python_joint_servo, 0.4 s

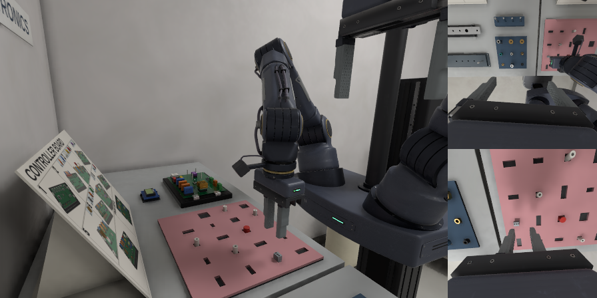R joints -33 55 14 86 -31 59 57, 415 110 70, 0 0 -100, 10 -99 0, 31. L joints -11 4 -4 81 -20 98 4, 392 291 358, 0 0 -100, 0 -100 0, 110. Torso joints 530. Base. Camera 686 510 347, -35 -91 -21, -94 35 1
right.servo_j([-0.578, 0.956, 0.236, 1.497, -0.534, 1.026, 0.993])
right.gripper.move(0.031)
left.servo_j([-0.188, 0.065, -0.070, 1.407, -0.347, 1.705, 0.077])
left.gripper.move(0.110)
torso.move(0.530)
base.move(0.000, 0.000, 0.000)

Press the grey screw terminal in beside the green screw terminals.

right.servo_j([-0.601, 1.032, 0.220, 1.465, -0.545, 0.980, 1.017])
